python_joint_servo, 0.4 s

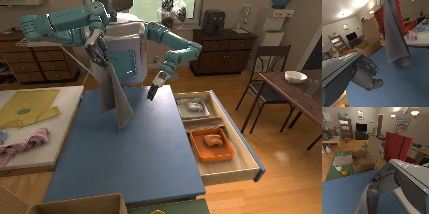R joints 124 27 -84 108 66 -104 140, 551 -90 487, 46 34 -82, 60 -80 0, 0, tips 13 39 124, 21 48 125, 4 48 126. L joints 77 47 -65 106 76 -50 27, 546 98 280, -5 -39 -92, -83 52 -18, 23, tips 15 -28 124, 21 -66 125, 4 -66 125. Torso joints 250. Base. Camera 1242 -78 785, -74 24 -63, 31 95 1
right.servo_j([2.167, 0.463, -1.460, 1.885, 1.158, -1.818, 2.436])
right.gripper.move(0.000)
right.move_thumb(0.013, 0.039, 0.124)
right.move_index(0.021, 0.048, 0.125)
right.move_middle(0.004, 0.048, 0.126)
left.servo_j([1.338, 0.828, -1.129, 1.853, 1.334, -0.879, 0.475])
left.gripper.move(0.023)
left.move_thumb(0.015, -0.028, 0.124)
left.move_index(0.021, -0.066, 0.125)
left.move_middle(0.004, -0.066, 0.125)
torso.move(0.250)
base.move(0.000, 0.000, 0.000)

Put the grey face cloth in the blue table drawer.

right.move_thumb(0.020, 0.078, 0.102)
right.move_index(0.018, 0.023, 0.111)
right.move_middle(0.006, 0.033, 0.117)
left.servo_j([1.273, 0.860, -1.101, 2.020, 1.090, -0.878, 0.889])
left.move_thumb(0.015, -0.028, 0.125)
left.move_index(0.021, -0.065, 0.125)
